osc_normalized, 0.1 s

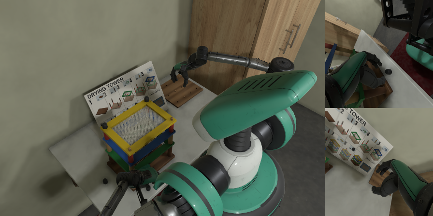R 510 -303 265, -4 1 -100, 100 2 -4, 46, tips 15 16 125, 24 77 125, 6 77 125, -10 41 66, -22 39 60. L 295 112 62, 29 -7 -96, 23 97 0, 36, tips 15 -21 124, 24 -72 125, 6 -72 125, -10 -40 66, -21 -39 59. Base. Camera -162 498 1139, 49 -50 -71, -70 -71 2

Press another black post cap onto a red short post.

[0.000, 0.000, 0.000, 0.000, 0.000, 0.000, 0.05, 0.000, 0.000, 0.000, 0.000, 0.000, 0.000, 0.000, 0.000, 0.000, 0.000, 0.000, 0.000, 0.000, 0.000, 0.000, 0.000, 0.000, 0.000, 0.000, 0.000, 0.000, 0.25, 0.000, 0.000, 0.000, 0.000, 0.000, 0.000, 0.000, 0.000, 0.000, 0.000, 0.000, 0.000, 0.000, 0.000, 0.000, 0.000, 0.000, 0.000]
